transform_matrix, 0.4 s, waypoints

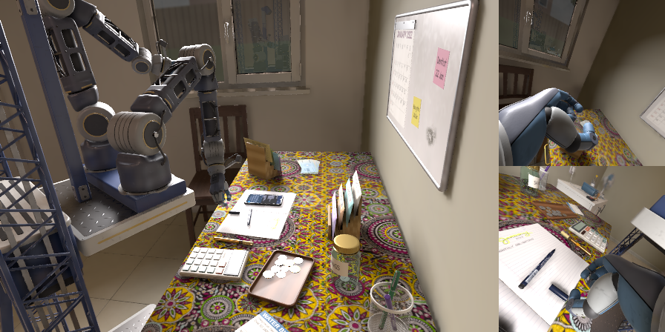R 478 -154 52, 17 -27 -95, -87 -50 -1, 14, tips 14 20 90, 14 58 91, 5 37 62, -9 34 56. L 605 81 499, 44 -83 -34, -88 -48 4, 14, tips 14 -20 90, 14 -58 91, 5 -37 62, -9 -34 56. Camera -190 -968 612, 65 67 -37, 70 -72 -7
right matrix: 0.470 -0.866 0.170 0.478 -0.823 -0.500 -0.272 -0.154 0.320 -0.012 -0.947 0.052; gripper: 0.014; thumb: 0.014 0.020 0.090; index: 0.014 0.058 0.091; middle: 0.005 0.037 0.062; ring: -0.009 0.034 0.056
left matrix: 0.196 -0.877 0.438 0.605 -0.282 -0.479 -0.831 0.081 0.939 0.040 -0.341 0.499; gripper: 0.014; thumb: 0.014 -0.020 0.090; index: 0.014 -0.058 0.091; middle: 0.005 -0.037 0.062; ring: -0.009 -0.034 0.056

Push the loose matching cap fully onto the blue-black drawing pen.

right matrix: 0.469 -0.867 0.171 0.486 -0.815 -0.499 -0.293 -0.143 0.339 -0.001 -0.941 0.042; gripper: 0.015; thumb: 0.014 0.020 0.091; middle: 0.005 0.036 0.062
left matrix: 0.197 -0.877 0.438 0.605 -0.282 -0.479 -0.831 0.081 0.939 0.040 -0.342 0.499; thumb: 0.014 -0.020 0.091
